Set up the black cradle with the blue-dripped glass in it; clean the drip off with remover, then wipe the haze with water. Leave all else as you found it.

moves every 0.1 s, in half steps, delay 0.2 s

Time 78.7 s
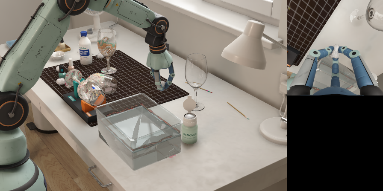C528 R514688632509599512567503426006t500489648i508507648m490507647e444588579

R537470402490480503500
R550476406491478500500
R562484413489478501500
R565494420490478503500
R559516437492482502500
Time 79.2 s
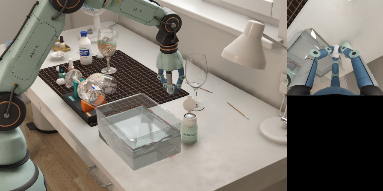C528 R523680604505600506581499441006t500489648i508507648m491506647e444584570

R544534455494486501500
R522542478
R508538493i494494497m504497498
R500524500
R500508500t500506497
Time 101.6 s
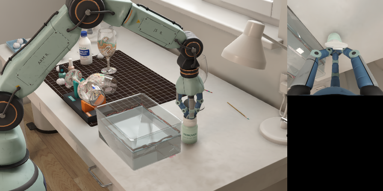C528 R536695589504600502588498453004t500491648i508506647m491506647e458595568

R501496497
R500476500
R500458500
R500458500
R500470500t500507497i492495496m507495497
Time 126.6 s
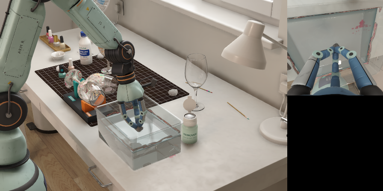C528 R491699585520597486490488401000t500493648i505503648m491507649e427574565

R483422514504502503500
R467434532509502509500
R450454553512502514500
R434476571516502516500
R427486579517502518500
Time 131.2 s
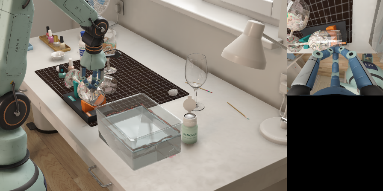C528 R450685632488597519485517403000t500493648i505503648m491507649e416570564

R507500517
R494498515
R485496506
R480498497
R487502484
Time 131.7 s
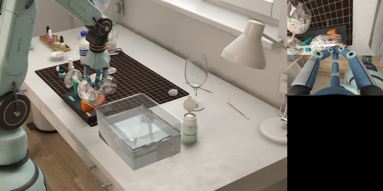C528 R452685635488598519485517403000t500493648i505503648m491507649e418571567

R500506479
R512504489
R519502501
R516502512
R508500518
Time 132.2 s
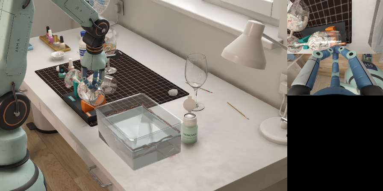C528 R451685632488597519485517403000t500493648i505503648m491507649e417571565

R495498516
R486496508
R480498497
R483502486
R497504483
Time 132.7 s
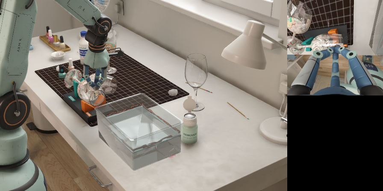C528 R451685635488598519485517403000t500493648i505503648m491507649e418571566

R512502484
R512494493
R504484503
R493478499
R484474495
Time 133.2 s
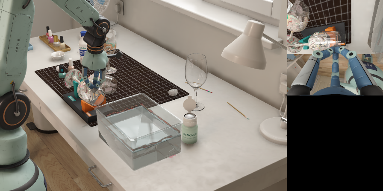C528 R451685632488597519485517403000t500493648i505503648m491507649e417570564

R482478492
R483488491
R490494494
hold
hold
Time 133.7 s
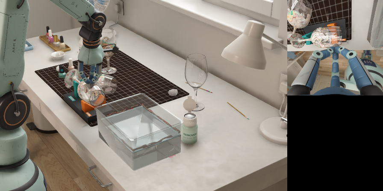C528 R448679631488597519485517403000t500493648i505503648m491507649e413569560

hold
R501486497
R498472497
R476474506498490497500
R453484519498478492500
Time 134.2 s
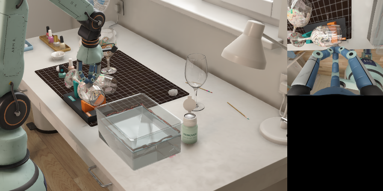C528 R447678630488597519485517403000t500493648i505503648m491507649e412569559

R433492528497472490500
R425498535497468490500
R425504542499468489500
R427508550499466489500
R428514560497466490500
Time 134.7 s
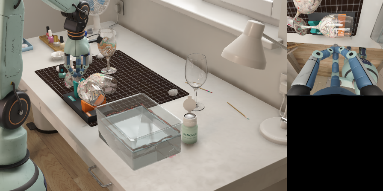C528 R434674635492599515506515401000t500493648i505503648m491507649e410568556

R433520569497468490500
R438524578499468489500
R443526582499468489500
R446528585499468489500
R453530588499468489500
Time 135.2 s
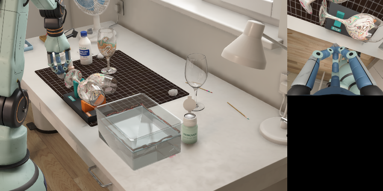C528 R415678652499599510537510408000t500493648i505503648m491507649e411571570

R461534590500468491500
R468536591500468491500
R477538591499468489500
R486540590499468489500
R497542589499468489500
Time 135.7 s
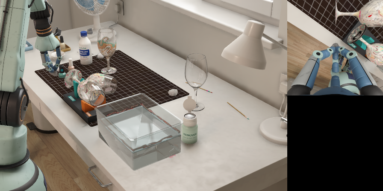C528 R402687676506599509564503423000t500493648i505503648m491507649e407581595

R504542585499468489500
R509548578499470489500
R510554568499474489500
R511562544501484493500
R509566520
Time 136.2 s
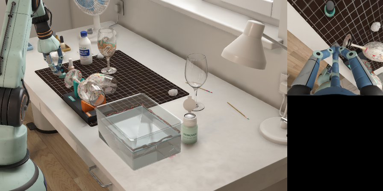C528 R401699699514599509584493446000t500493648i505503648m491507649e402598616

R507554505
R505536502
R504520500500498500500
hold
hold
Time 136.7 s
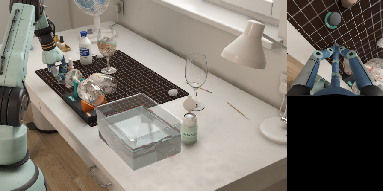C528 R402713705516598510587490452000t500493648i505503648m491507649e402608624

hold
R500500500t500505497i493496496m508494495
R499498498t500493499i505503498m497500497
R499498498501500502500t500482499i518510499m486507498
Rt500479499i522513499m482510498
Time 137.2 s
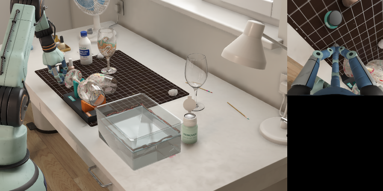C528 R403714705516598510588490453000t500493648i505503648m491507649e402608624

R500500500t500480499m483509500
Rt500489500m490505500
Rt500495500m496502500
Rt500499500
hold
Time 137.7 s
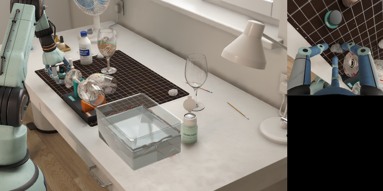C528 R402714705516598510588491453045t500469647i526515647m473515647e402608624

hold
R497482499
R495462496
R499442489501502497500
R505430481t500494500i505503500m495503500
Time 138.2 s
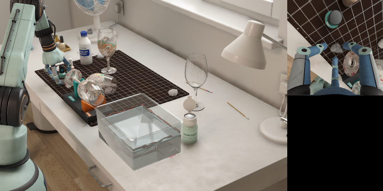C528 R402713705516598510588491453047t500468647i527516647m472516647e402607623

R517420465499506498500t500483500i515509500m485509500
R531414448500508500500t500483500i515509500m485509500
R538414440502510499500
R538414437501510497500
R537416438501510497500
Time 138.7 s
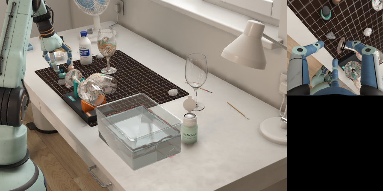C528 R406693698517598511586490449073t500455647i538522647m462522647e404594613

R538416440501510497500
R541416438501510497500
R543420437499510498500
R549424436499510498500
R554428436501510497500
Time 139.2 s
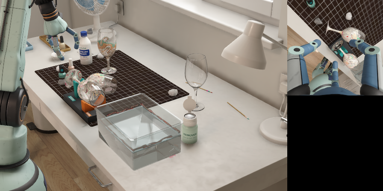C528 R416670681520597511580490441083t500450647i543525647m457525647e408579592

R557434434501510497500
R562438431501510497500
R568444433501510497500
R570450433499510498500
R574456431499510498500
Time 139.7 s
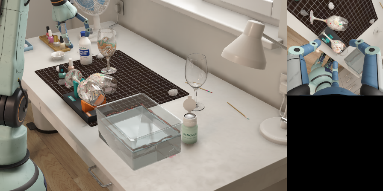C528 R432651663523597511575490434083t500450647i543525647m457525647e411571571

R576462430501512497500
R578466431501512497500
R581470432501510497500
R585476434501510497500
R587482433501510497500
